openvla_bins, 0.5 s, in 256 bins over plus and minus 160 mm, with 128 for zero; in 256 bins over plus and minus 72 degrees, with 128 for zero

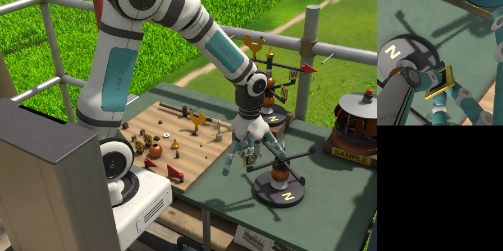R 177 92 1190, 8 82 56, -37 -50 78, 6, tips 0 -10 146, 89 -29 145, 7 9 147, -8 9 148, -94 -30 144. Base. Camera 901, -5 -84 -54

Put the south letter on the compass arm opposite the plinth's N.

128 128 128 128 128 128 34 128 122 128 144 123 118 130 132 128 125 132 127 119 125 121 128 128 128
